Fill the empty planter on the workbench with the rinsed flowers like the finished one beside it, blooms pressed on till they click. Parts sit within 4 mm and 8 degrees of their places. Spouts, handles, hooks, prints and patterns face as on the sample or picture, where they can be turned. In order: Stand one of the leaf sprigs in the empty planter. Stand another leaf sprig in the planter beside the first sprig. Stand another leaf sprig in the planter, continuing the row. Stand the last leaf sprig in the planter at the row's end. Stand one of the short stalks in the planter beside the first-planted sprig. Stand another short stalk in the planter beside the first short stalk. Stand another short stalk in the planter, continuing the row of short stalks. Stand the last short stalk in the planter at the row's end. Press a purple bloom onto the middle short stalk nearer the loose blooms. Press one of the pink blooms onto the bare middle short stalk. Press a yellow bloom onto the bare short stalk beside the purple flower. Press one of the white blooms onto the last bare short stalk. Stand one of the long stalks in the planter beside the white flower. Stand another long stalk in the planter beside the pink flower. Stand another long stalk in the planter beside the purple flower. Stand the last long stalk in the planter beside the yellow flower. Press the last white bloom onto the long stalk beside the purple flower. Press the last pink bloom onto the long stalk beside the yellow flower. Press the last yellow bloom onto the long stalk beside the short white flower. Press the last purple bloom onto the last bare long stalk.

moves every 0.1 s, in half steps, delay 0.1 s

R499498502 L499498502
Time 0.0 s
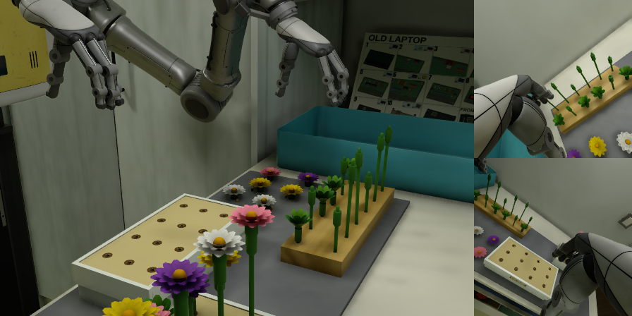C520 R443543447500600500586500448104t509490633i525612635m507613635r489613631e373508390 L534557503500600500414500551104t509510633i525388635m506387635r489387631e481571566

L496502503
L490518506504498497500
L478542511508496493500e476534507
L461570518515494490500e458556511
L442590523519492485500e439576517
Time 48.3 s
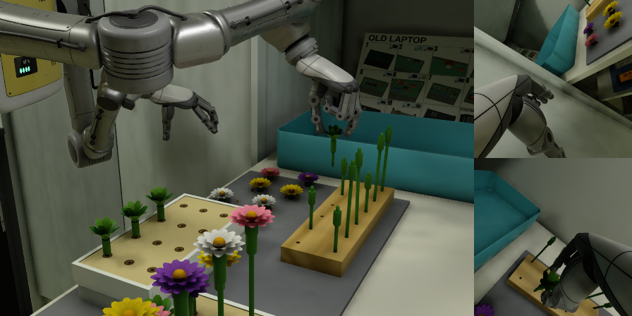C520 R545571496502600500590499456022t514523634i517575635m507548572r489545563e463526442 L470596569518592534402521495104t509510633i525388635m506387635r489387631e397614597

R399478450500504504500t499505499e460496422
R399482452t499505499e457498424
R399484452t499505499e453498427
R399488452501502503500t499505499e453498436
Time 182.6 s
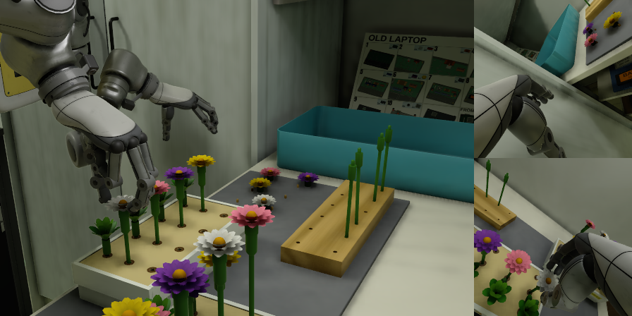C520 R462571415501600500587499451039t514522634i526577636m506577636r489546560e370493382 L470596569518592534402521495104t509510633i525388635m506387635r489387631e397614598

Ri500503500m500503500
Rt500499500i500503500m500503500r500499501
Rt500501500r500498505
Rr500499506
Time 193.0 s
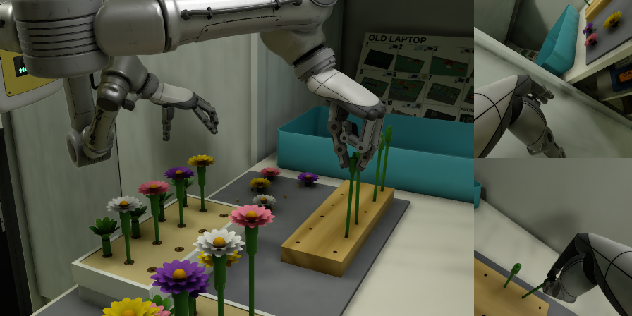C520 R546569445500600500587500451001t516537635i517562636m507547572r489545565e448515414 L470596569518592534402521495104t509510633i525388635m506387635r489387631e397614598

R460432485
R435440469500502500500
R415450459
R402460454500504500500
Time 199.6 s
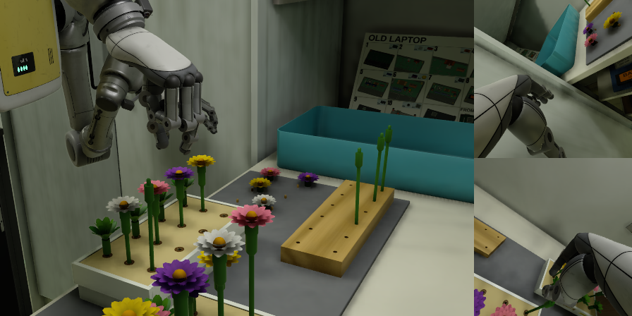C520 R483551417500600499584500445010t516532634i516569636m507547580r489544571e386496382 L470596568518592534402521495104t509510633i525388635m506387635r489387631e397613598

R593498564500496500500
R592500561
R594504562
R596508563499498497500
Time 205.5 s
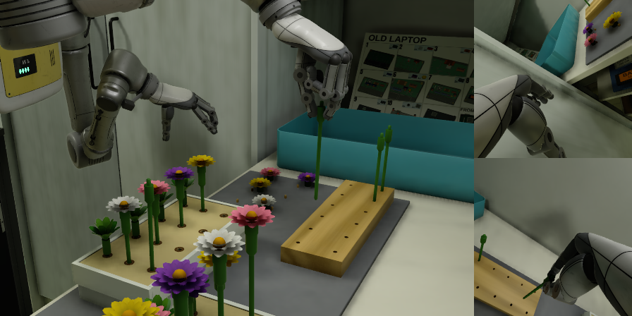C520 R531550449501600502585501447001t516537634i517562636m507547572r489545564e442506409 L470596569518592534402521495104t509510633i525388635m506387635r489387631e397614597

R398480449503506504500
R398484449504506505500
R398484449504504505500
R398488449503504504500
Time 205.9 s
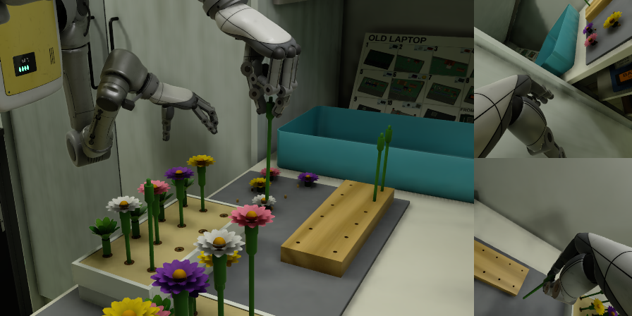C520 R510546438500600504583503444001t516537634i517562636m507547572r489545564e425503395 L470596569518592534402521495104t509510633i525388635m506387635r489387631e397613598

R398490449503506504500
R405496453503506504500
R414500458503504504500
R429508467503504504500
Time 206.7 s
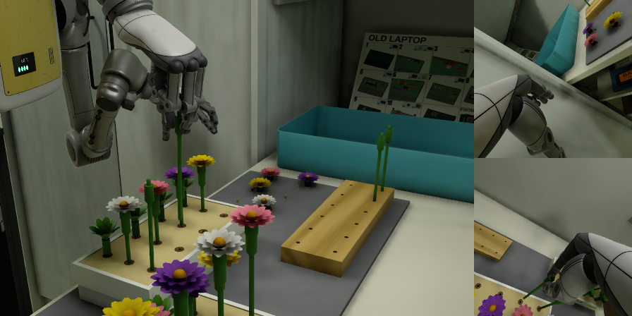C520 R481547423498600508580506440001t516537634i517562636m507547572r489545564e391496383 L470596569518592534402521495104t509510633i525388635m506387635r489387631e397613598

R496504500
R496500503
hold
hold
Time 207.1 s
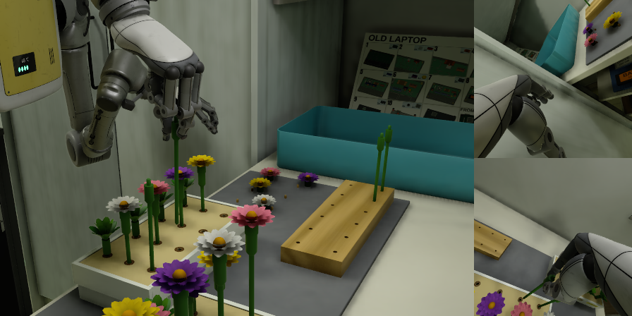C520 R480549422498600508579507439001t516537634i517562636m507547572r489545564e390496382 L470596569518592534402521495104t509510633i525388635m506387635r489387631e397613598

R499498502
hold
hold
R500498504
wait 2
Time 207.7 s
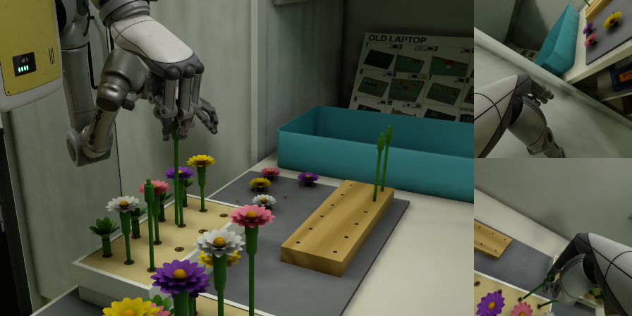C520 R480549422498600508579507439001t516537634i517562636m507547572r489545564e390496382 L470596568518592534402521495104t509510633i525388635m506387635r489387631e397613598

hold
R498514504
R500532504
R500540504
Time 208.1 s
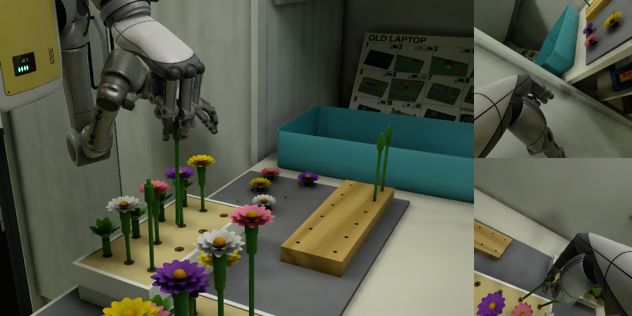C520 R480550422498600508579507439001t516537634i517562636m507547572r489545564e390497382 L470596569518592534402521495104t509510633i525388635m506387635r489387631e397613598

R500538504
R498526504
R498512504
R498506504
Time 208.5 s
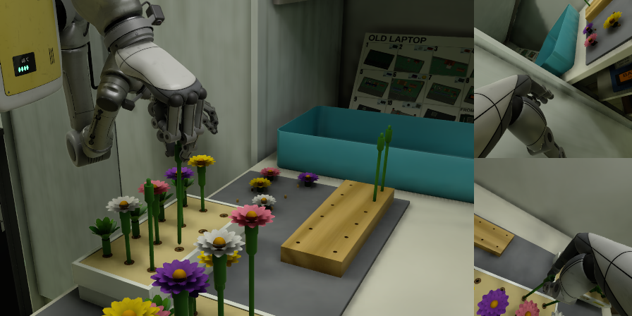C520 R481558423498600508579507439001t516537634i517562636m507547572r489545564e391500382 L470596568518592534402521495104t509510633i525388635m506387635r489387631e397613598

R498506504
R498506504
R499504502
hold
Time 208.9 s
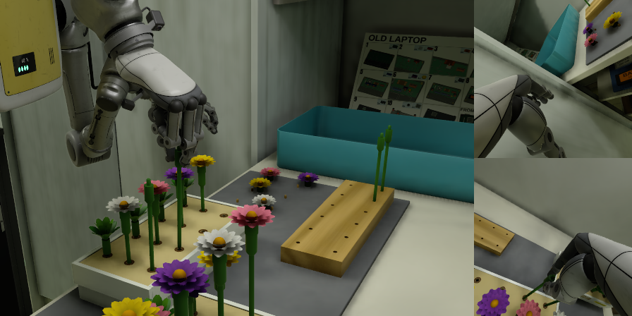C520 R480559423498600508579507439001t516537634i517562636m507547572r489545564e391500382 L470596569518592534402521495104t509510633i525388635m506387635r489387631e397613598

hold
hold
R496486503
R496470503498500499500
R497452505496500495500
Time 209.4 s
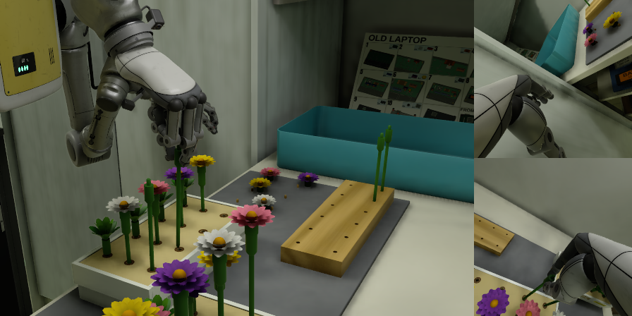C520 R480558422498600508579507439001t516537634i517562636m507547572r489545564e391500382 L470596568518592534402521495104t509510633i525388635m506387635r489387631e397613598

R496446507493500492500
R497456505
R498476504
hold
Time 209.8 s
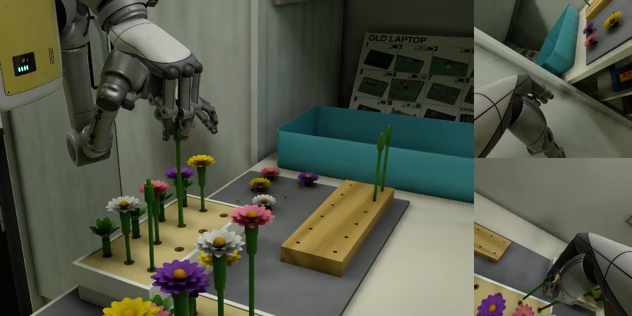C520 R480549423502600505579501439001t516537634i517562636m507547572r489545564e390497382 L470596569518592534402521495104t509510633i525388635m506387635r489387631e397613598

Rt500506499i501493498r500501500
hold
R498496504
hold
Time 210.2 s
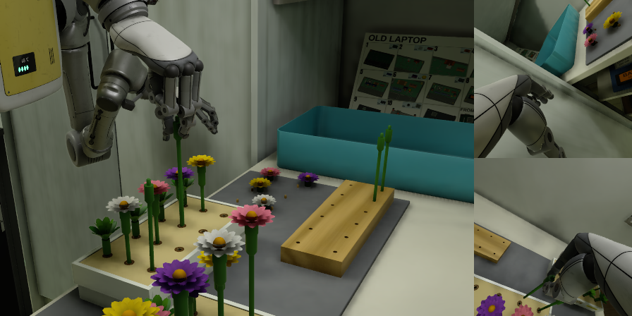C520 R480549423502600505579502439001t516537634i517561636m507547572r489545564e390497382 L470596568518592534402521495104t509510633i525388635m506387635r489387631e397613598

hold
R494516503
R489532503
R489540503
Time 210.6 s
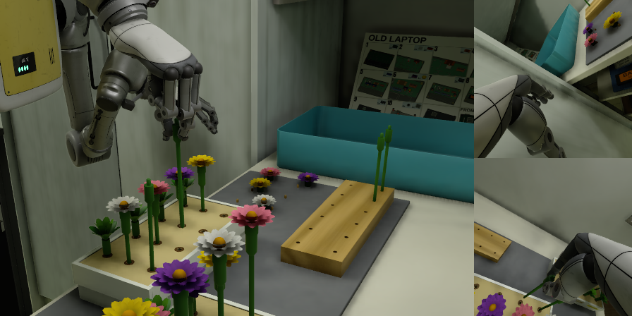C520 R480552423502600505579502439001t516537634i517561636m507547572r489546564e390498382 L470596569518592534402521495104t509510633i525388635m506387635r489387631e397613598

R491536504
R495526504
R498514504
R499506502
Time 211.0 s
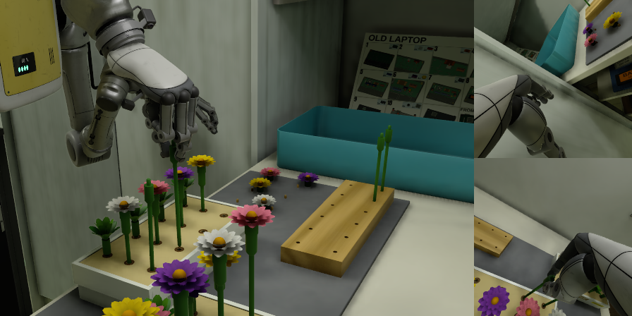C520 R479558423502600505579502439001t516537634i517561636m507547572r489546564e390499382 L470596568518592534402521495104t509510633i525388635m506387635r489387631e397613598

R499504502
R497506501
R498506504
hold
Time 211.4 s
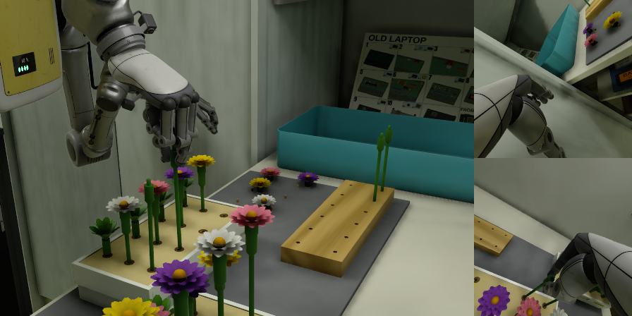C520 R479560423502600505579502439001t516537634i517561636m507547572r489546564e390500382 L470596569518592534402521495104t509510633i525388635m506387635r489387631e397613598

hold
hold
R498508504498500499500
R497518505
R497524505
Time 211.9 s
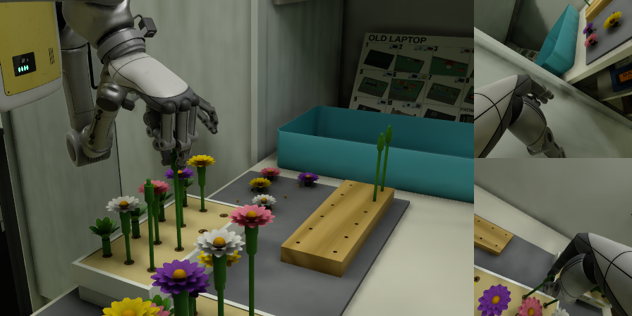C520 R479561423502600504579501439001t516537634i517561636m507547572r489546564e390501382 L470596569518592534402521495104t509510633i525388635m506387635r489387631e397613598

R498520504
R498514504
R498506504t500505499i501495499
Rt500502500i500498500
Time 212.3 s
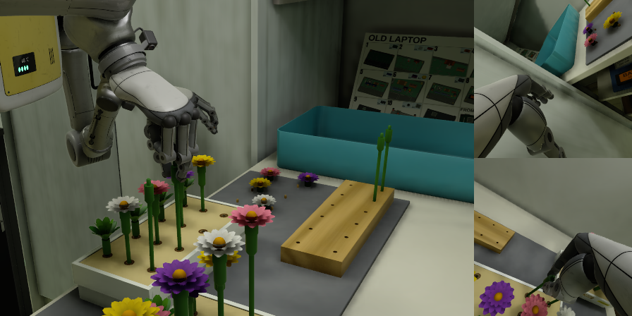C520 R479565424502600504579501439001t516537634i517561636m507547572r489546564e391502382 L470596568518592534402521495104t509510633i525388635m506387635r489387631e397613598

R499498502t500499500i500501500
hold
Ri500501499
Rt500499500
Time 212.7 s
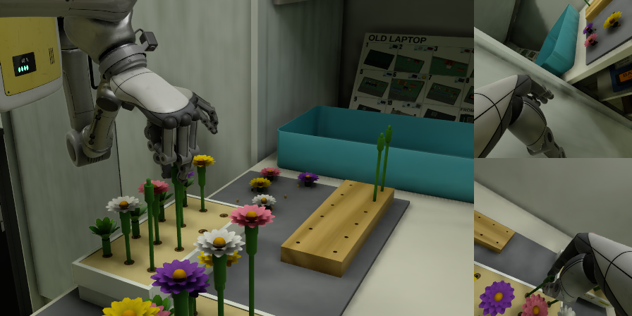C520 R479565424502600504579501439003t516536635i517563636m507547572r489546564e391503382 L470596569518592534402521495104t509510633i525388635m506387635r489387631e397613598

Rt499497500i499503500
Rt499495500i499506500m500500502r500499502
Rt499497500m500499504r500498505
Rt500499500m500498504r500499505
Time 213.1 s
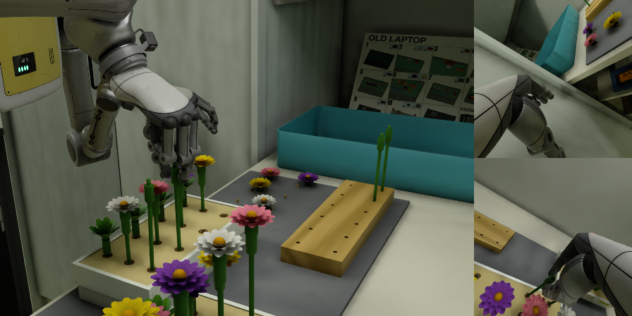C520 R479565424502600504579501439009t515532635i517567636m507547573r489545565e391503382 L470596569518592534402521495104t509510633i525388635m506387635r489387631e397613598

Rt500501500i500501500m500499504r500499505
hold
Rm499501502
Rm499501502r500500501
hold
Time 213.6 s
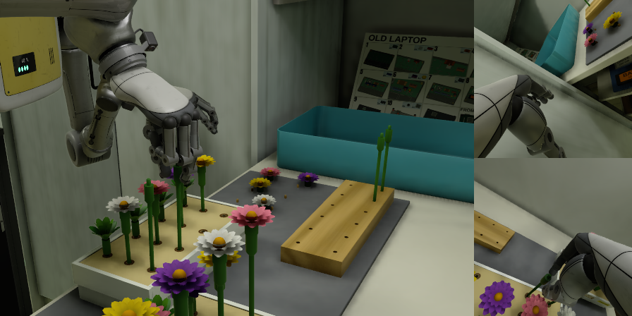C520 R479565424502600504579501439009t516532635i517569636m507546579r489543571e391503382 L470596569518592534402521495104t509510633i525388635m506387635r489387631e397613598

R498496504
R498480504
R498462504
R504442505
R516434513t500499500i500501500
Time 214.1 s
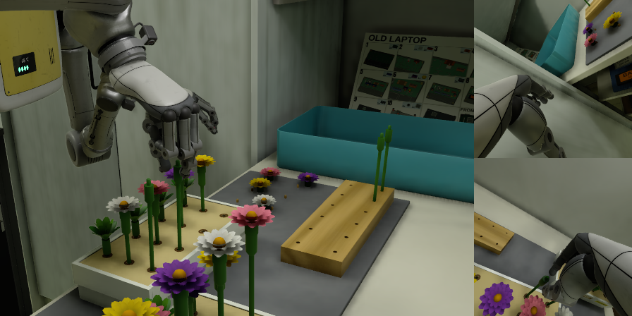C520 R479562424502600504579501439009t516532635i517569636m506547579r489543571e391501382 L470596568518592534402521495104t509510633i525388635m506387635r489387631e397613598

R544446533497498501500e559494513
R573464551497496501500
R591482563497496501500m500500501
R593490564497496501500
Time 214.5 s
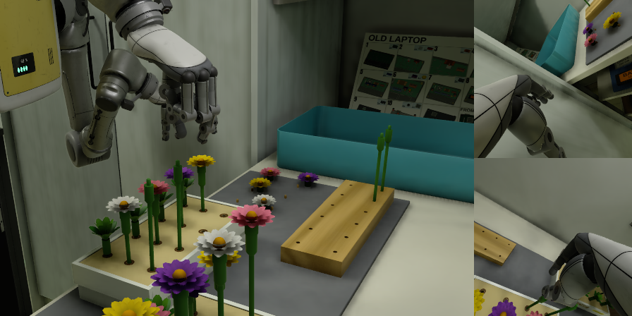C520 R487551429502600503580501440011t515532635i517570636m506547580r489543571e401500384 L470596569518592534402521495104t509510633i525388635m506387635r489387631e397614598

R591496563498496499500
R590498564498496499500
R590502564498496499500
R591506563499496497500
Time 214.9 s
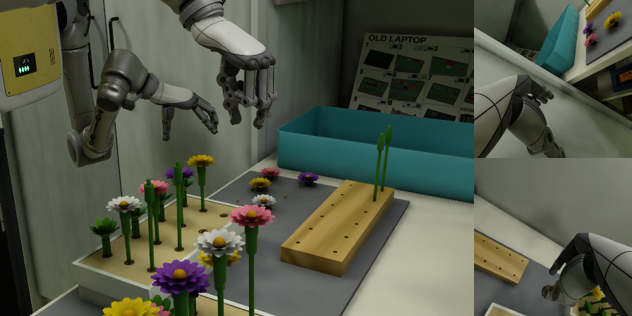C520 R507550442500600502582501442011t515532635i517570636m507547580r489543571e423504394 L470596568518592534402521495104t509510633i525388635m506387635r489387631e397614598

R591508563499496497500
R592508561499496497500
R591510563498494499500
R591514563
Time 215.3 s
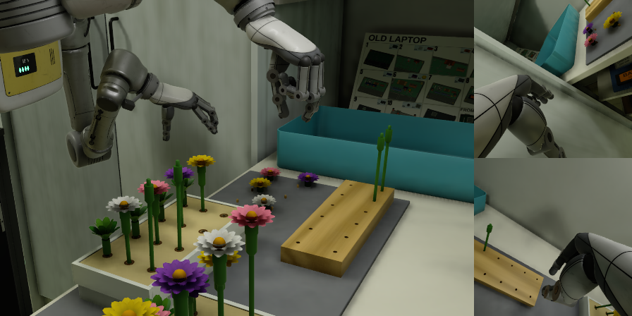C520 R526552455500600502583501445011t515532635i517570636m507547580r489543571e441507407 L470596569518592534402521495104t509510633i525388635m506387635r489387631e397614598

R591516563499496497500
R590516560497496496500
R590520557497496496500
R587522558499496497500
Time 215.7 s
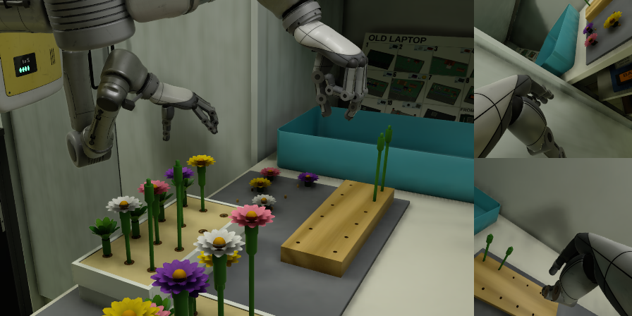C520 R545556467499600501585501448011t515532635i517570636m507547580r489543571e455509425 L470596569518592534402521495104t509510633i525388635m506387635r489387631e397614598

R579526552499496497500
R567524545
R547524530500498496500
R531522519500498496500
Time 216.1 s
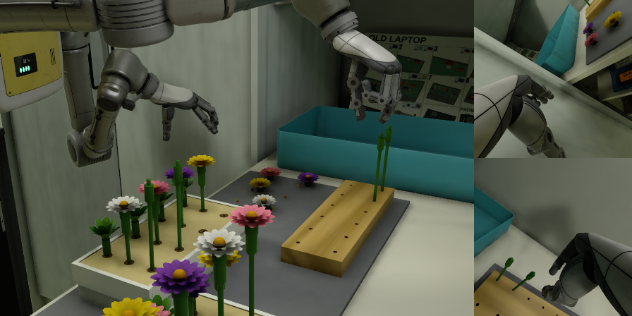C520 R562561478498600500586501450011t515532635i517570636m507547580r489543571e465510445 L470596569518592534402521495104t509510633i525388635m506387635r489387631e397614598

R517516507
R506510501
hold
hold
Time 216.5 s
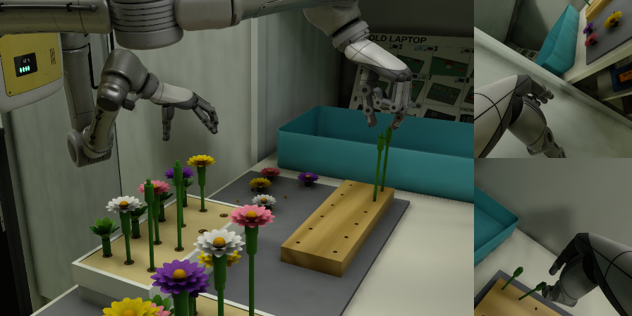C520 R567565481500600500587500451011t515532635i517570636m507547580r489543571e467512451 L470596569518592534402521495104t509510633i525388635m506387635r489387631e397614598

hold
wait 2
R496498498
hold
hold
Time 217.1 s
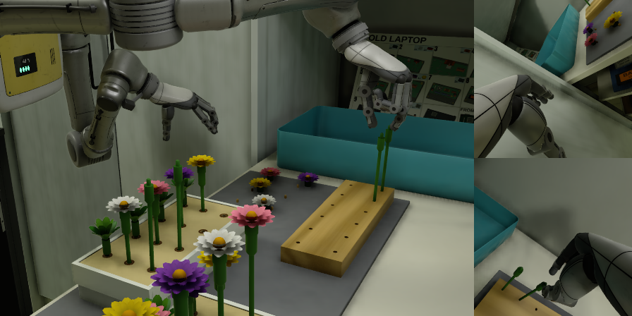C520 R567565481500600500587500451011t515532635i517570636m507547580r489543571e467513451 L470596569518592534402521495104t509510633i525388635m506387635r489387631e397614598

R496498500
hold
R496500500
R497510501
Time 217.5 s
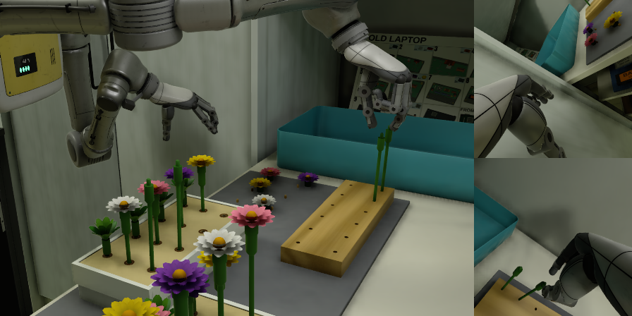C520 R566565481500600500587500451011t515532635i517570636m507547580r489543571e467513450 L470596569518592534402521495104t509510633i525388635m506387635r489387631e397614598

R497522501
R497530501
R497532501
R497526501
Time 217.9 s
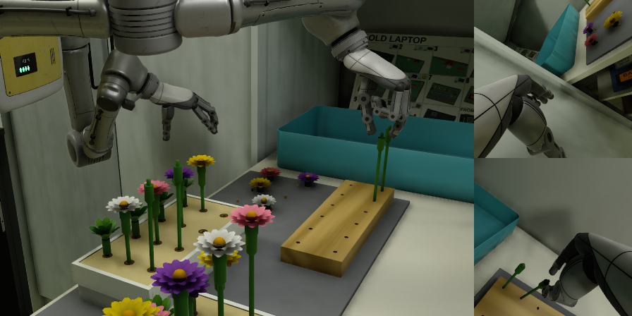C520 R566569481500600500587500451011t515532635i517570636m507547580r489543571e467515451 L470596569518592534402521495104t509510633i525388635m506387635r489387631e397614598

R497518501
hold
hold
R496498498
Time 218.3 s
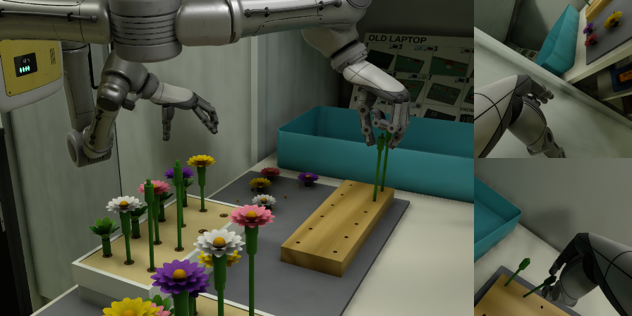C520 R566573481500600500587500451011t515532635i517570636m507547580r489543571e467517451 L470596569518592534402521495104t509510633i525388635m506387635r489387631e397614598

Rt501505500i500496500
Rt501506500i500495500
Rt501506500i500494500
Rt501506500i500494500
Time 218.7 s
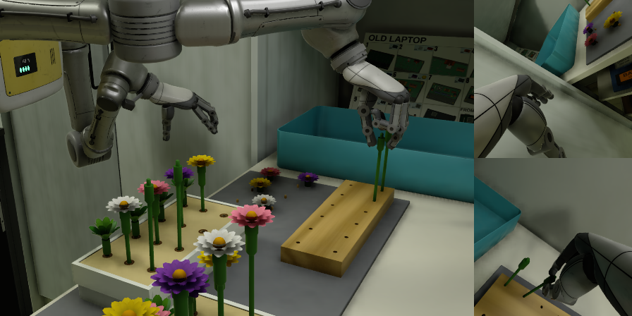C520 R566573481500600500587500451004t516536635i517566636m507547580r489543571e467517451 L470596569518592534402521495104t509510633i525388635m506387635r489387631e397614598

Rt500501500i500494500
hold
R497498501t501506498i501495498m500500499r500500499
Rt501510497i501495497m500500497r500500497
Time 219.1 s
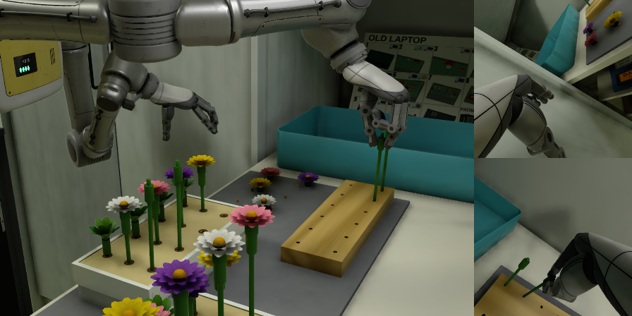C520 R566573481500600500587500451002t516536635i517562636m507547580r489543571e467517451 L470596569518592534402521495104t509510633i525388635m506387635r489387631e397614598

Rt501511497i501494498m500500496
Rt501509498r500500497
Rt501508498m500500497r500500497
Ri501492498m500500497r500500497
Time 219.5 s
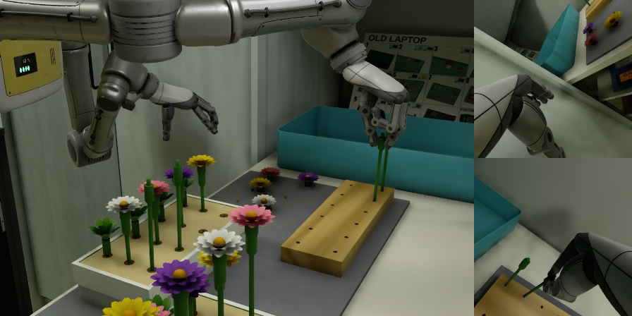C520 R566573481500600500587500451000t517539635i517563636m507547577r489543568e467517451 L470596569518592534402521495104t509510633i525388635m506387635r489387631e397614598

hold
R498490499t501508498m500500497r500501498
R497476501
R497456501
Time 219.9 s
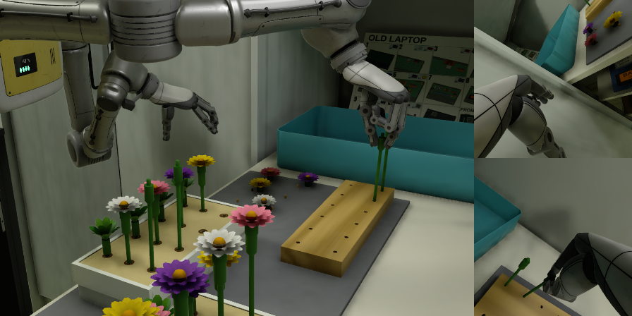C520 R566573481500600500587500451000t516538635i517562636m507547574r489544565e467517451 L470596569518592534402521495104t509510633i525388635m506387635r489387631e397614598

R496442500
R485434494e498476487
R464434483
R440440468
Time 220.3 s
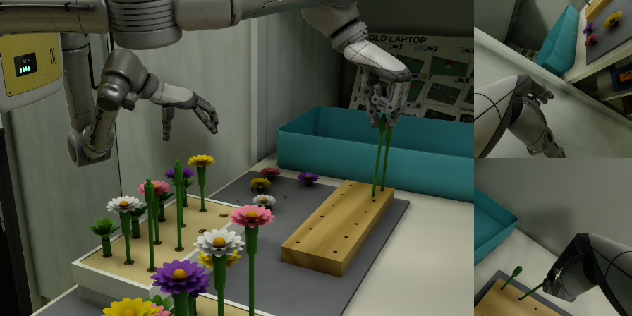C520 R566563481500600500587500451000t516538635i517562636m507547572r489544564e466512449 L470596569518592534402521495104t509510633i525388635m506387635r489387631e397614598

R422452456499502502500
R409462449
R405470449501502503500
R403474448501502503500
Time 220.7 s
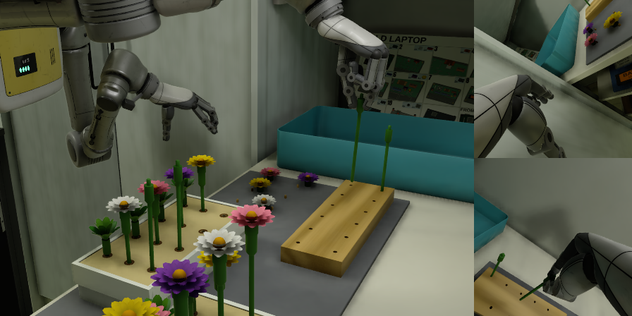C520 R551552472501600500586499450000t516538635i517562636m507547572r489544564e459507432 L470596569518592534402521495104t509510633i525388635m506387635r489387631e397614598

R405478449501504503500
R403480448e442494426
R403482448e435494426
R403484448501502503500e434494433
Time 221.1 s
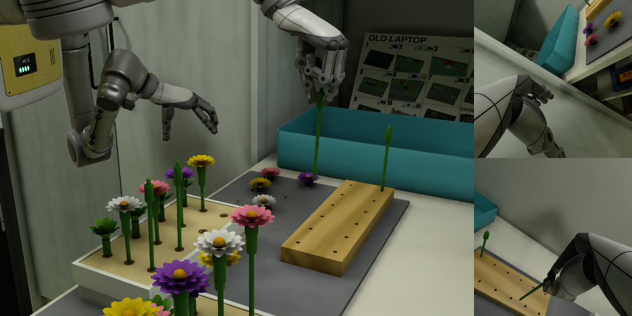C520 R532548462501600500585499448000t516538635i517562636m507547572r489544564e447504414 L470596569518592534402521495104t509510633i525388635m506387635r489387631e397614598

R403488448
R403492448500504504500
R403492448
R406496451
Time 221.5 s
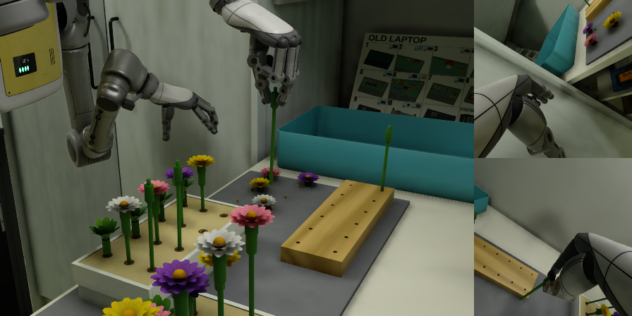C520 R513545450501600500585499447000t516538635i517562636m507547572r489544564e432502400 L470596569518592534402521495104t509510633i525388635m506387635r489387631e397614598

R413500455499502502500
R425506462
R439510470501502503500
R457512479501502503500
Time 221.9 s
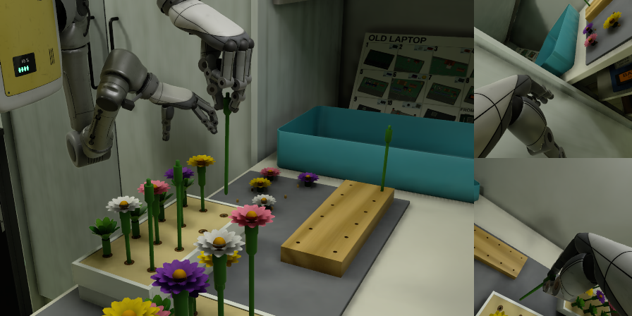C520 R494546440501600499584499446000t516538635i517562636m507547572r489544564e412500388 L470596568518592534402521495104t509510633i525388635m506387635r489387631e397614598

R474514488
R487512495
R494506499
hold
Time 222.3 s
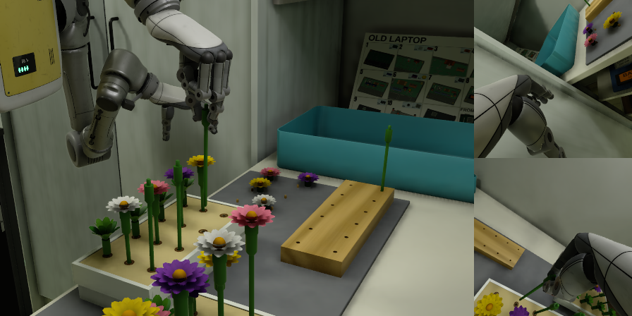C520 R489548437500600500584500445000t516538635i517562636m507547572r489544564e409500387 L470596569518592534402521495104t509510633i525388635m506387635r489387631e397614598

hold
R498498504
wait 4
R500498504
hold
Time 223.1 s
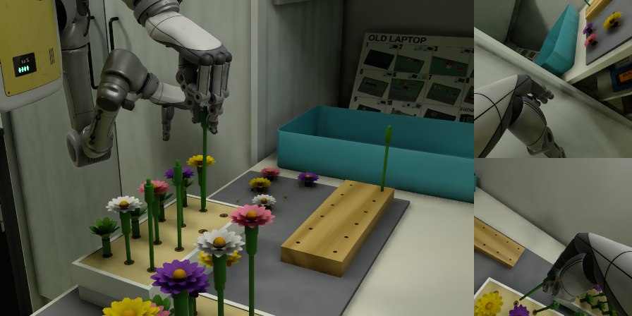C520 R489549437500600500583500445000t516538635i517562636m507547572r489544564e408500387 L470596569518592534402521495104t509510633i525388635m506387635r489387631e397614598

hold
hold
R489514508496500495500
R483532511493500492500
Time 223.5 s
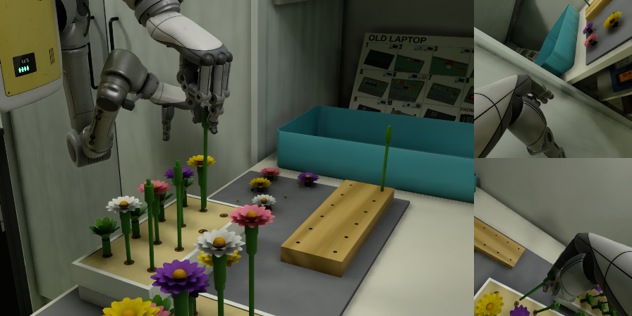C520 R489549437500600500583500445000t516538635i517562636m507547572r489544564e409500387 L470596569518592534402521495104t509510633i525388635m506387635r489387631e397614598

R483540511492500493500
R489536508496500495500
R495526504
R498514504
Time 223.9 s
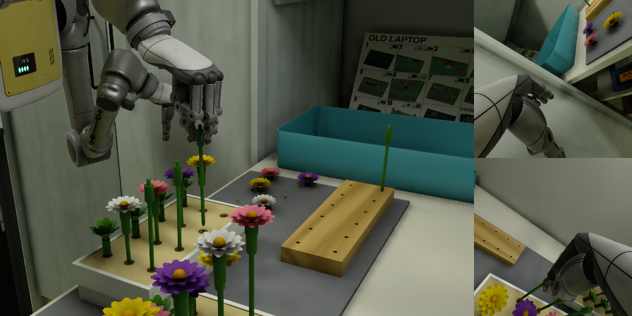C520 R487557438504600495583494445000t516538635i517562636m507547572r489544564e409503387 L470596569518592534402521495104t509510633i525388635m506387635r489387631e397614598

R498506504
R498506504
R499506502
R499506502
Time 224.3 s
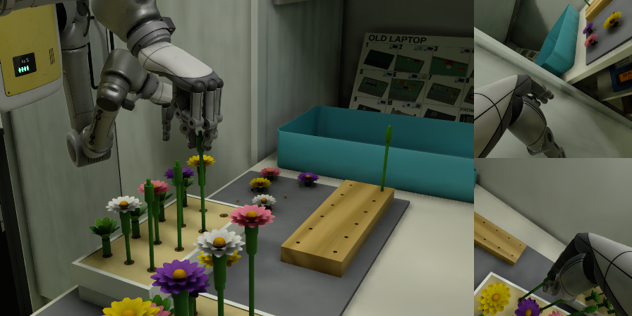C520 R487559439505600496583494445000t516538635i517562636m507547572r489544564e409504387 L470596569518592534402521495104t509510633i525388635m506387635r489387631e397614598

hold
hold
R497488501
R497472501
R504454497
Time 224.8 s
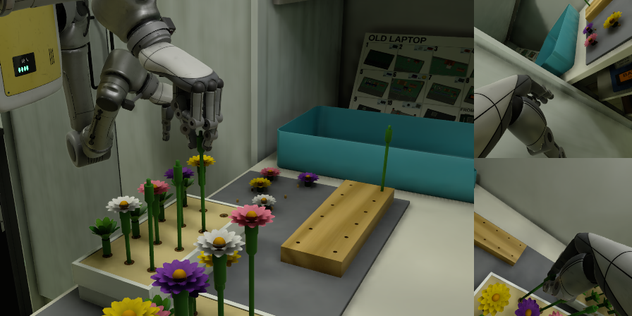C520 R487558438505600496583494445000t516538635i517562636m507547572r489544564e409504387 L470596569518592534402521495104t509510633i525388635m506387635r489387631e397614598

R508444498
R507456499
R502478501
R500492500
